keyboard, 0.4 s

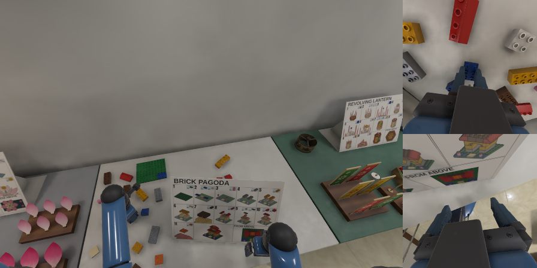R 221 773 123, 0 100 0, 100 0 -3, 94. L -316 833 269, 0 100 0, -79 0 61, 24. Base. Camera 852, 0 73 68, 100 0 0

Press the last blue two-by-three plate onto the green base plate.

L> a1 r29 w40 e9 x24
